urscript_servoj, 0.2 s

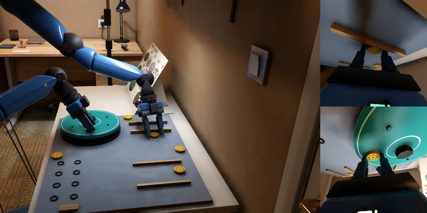R joints -41 -8 113 -19 -82 39, 417 -16 860, 50 0 -87, -1 100 0, 36. L joints -11 43 31 30 -63 -74, 666 -3 811, 13 -48 -87, 96 27 0, 47. Torso joints 708. Base. Camera 473 -1076 1388, 18 90 -39, 98 -18 4
servoj([-0.7230, -0.1455, 1.9755, -0.3372, -1.4275, 0.6873]) # right
rq_move(158) # right
servoj([-0.2004, 0.7425, 0.5446, 0.5175, -1.0918, -1.2982]) # left
rq_move(128) # left
set_torso([0.708])
set_base([0.000, 0.000, 0.0000])

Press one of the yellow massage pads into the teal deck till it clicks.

servoj([-0.7192, -0.1490, 1.9841, -0.3290, -1.4286, 0.6858]) # right
rq_move(117) # right
servoj([-0.2012, 0.7363, 0.5577, 0.5158, -1.0978, -1.2935]) # left
rq_move(236) # left
set_base([0.000, 0.000, -0.0003])
